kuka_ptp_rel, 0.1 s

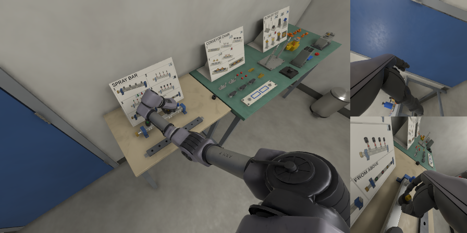R joints 37 8 54 -29 -101 104, 552 -452 940, 1 0 -100, -37 -93 -1, 14, tips 15 26 124, 22 65 125, 5 45 63, -12 43 56, -28 40 51. L joints -10 24 110 154 41 -161, 503 376 929, 42 55 -72, -89 9 -45, 96, tips 15 12 123, 26 -105 124, 5 -106 125, -16 -106 122, -40 -102 103. Torso joints 554. Base. Head -53 56. Camera 203 -57 1655, 34 -44 -83, -80 -60 0

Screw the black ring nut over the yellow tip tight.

R: PTP_REL {A1 3.65, A2 0.05, A3 -6.38, A4 1.49, A5 -1.05, A6 6.37}
R: GRIP(0.0)
R: SET_thumb({thumb_x 0.1, thumb_y 3.1, thumb_z -1.1})
R: SET_index({index_x 0.0, index_y -2.2, index_z -1.3})
L: PTP_REL {A1 0.05, A2 -0.03, A3 -0.03, A4 0.00, A5 -0.01, A6 -0.03}
